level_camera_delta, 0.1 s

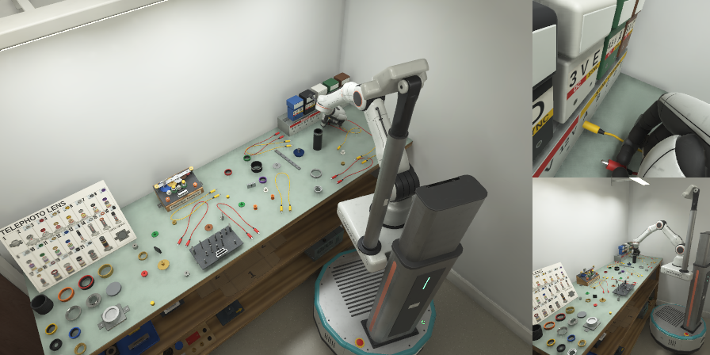R 270 1269 1625, -20 96 21, 81 4 59, 0, tips 25 53 154, 27 79 156, 9 64 89, -15 61 79, -31 59 72. Base. Camera 2110, -5 72 69, 100 7 0

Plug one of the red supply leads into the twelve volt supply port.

R497508500501500500500t501510495i501491495m500500500r500500500l501500500 B500500500
